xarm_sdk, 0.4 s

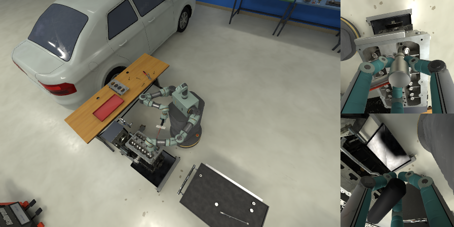R 327 -45 945, 23 1 -97, -59 79 -14, 4, tips 0 -10 146, 9 5 146, -8 5 146. L 650 200 1017, 13 4 -99, 79 60 13, 14, tips 0 22 145, 11 -6 146, -9 -5 145. Base. Camera 645 712 2515, -24 -44 -87, -79 61 -9
right.set_servo_cartesian([326.8, -44.9, 944.6, -171.9, 10.9, -141.7])
right.set_gripper_position(23)
right.move_thumb(0.0, -10.0, 146.4)
right.move_index(8.8, 5.2, 146.4)
right.move_middle(-8.2, 4.8, 145.8)
left.set_servo_cartesian([650.1, 199.5, 1016.6, 172.7, 2.4, 127.2])
left.set_gripper_position(84)
left.move_thumb(0.0, 22.4, 145.5)
left.move_index(11.4, -6.4, 145.9)
left.move_middle(-8.5, -4.7, 145.5)
base.move(0.0, 0.0, 0.0)

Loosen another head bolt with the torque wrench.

right.set_servo_cartesian([333.0, -41.3, 926.7, -172.7, 10.9, -142.1])
right.set_gripper_position(11)
right.move_thumb(0.0, -7.4, 145.3)
right.move_index(8.4, 5.8, 146.8)
right.move_middle(-8.1, 1.8, 145.7)
left.set_servo_cartesian([658.2, 200.9, 997.9, 173.0, 1.6, 126.9])
left.set_gripper_position(169)
left.move_thumb(1.0, -9.8, 125.6)
left.move_index(-21.7, 19.4, 110.9)
left.move_middle(20.5, 18.2, 115.0)
base.move(0.3, 0.0, 0.0)
